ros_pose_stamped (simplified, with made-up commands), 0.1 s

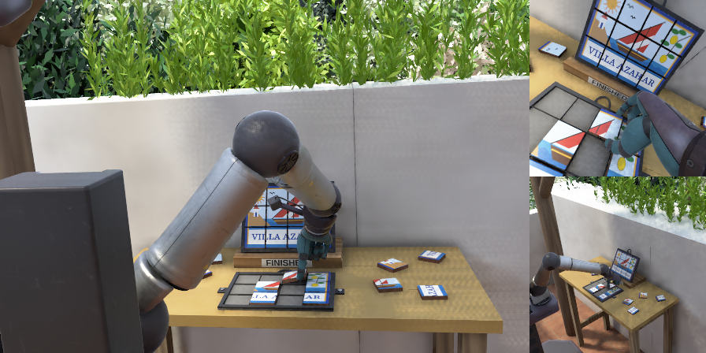R 515 -221 29, -5 24 -97, 100 1 -5, 32, tips 15 13 124, 14 76 125, 6 44 63, -10 43 56, -22 42 51. Base. Camera -634 -350 500, 96 17 -20, 16 -98 -6
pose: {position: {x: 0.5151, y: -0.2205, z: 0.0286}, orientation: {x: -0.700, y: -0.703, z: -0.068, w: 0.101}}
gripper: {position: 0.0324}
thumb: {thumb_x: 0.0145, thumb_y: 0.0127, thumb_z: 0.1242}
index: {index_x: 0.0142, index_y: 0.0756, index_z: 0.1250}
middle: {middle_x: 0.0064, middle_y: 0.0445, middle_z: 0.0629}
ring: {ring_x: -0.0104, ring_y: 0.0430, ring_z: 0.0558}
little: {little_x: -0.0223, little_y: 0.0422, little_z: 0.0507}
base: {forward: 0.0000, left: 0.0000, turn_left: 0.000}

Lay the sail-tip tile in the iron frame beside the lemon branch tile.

pose: {position: {x: 0.5173, y: -0.2176, z: 0.0259}, orientation: {x: -0.694, y: -0.707, z: -0.095, w: 0.098}}
gripper: {position: 0.0169}
thumb: {thumb_x: 0.0159, thumb_y: 0.0366, thumb_z: 0.1203}
index: {index_x: 0.0179, index_y: 0.0549, index_z: 0.1204}
middle: {middle_x: 0.0064, middle_y: 0.0446, middle_z: 0.0628}
ring: {ring_x: -0.0108, ring_y: 0.0424, ring_z: 0.0556}
little: {little_x: -0.0218, little_y: 0.0417, little_z: 0.0509}
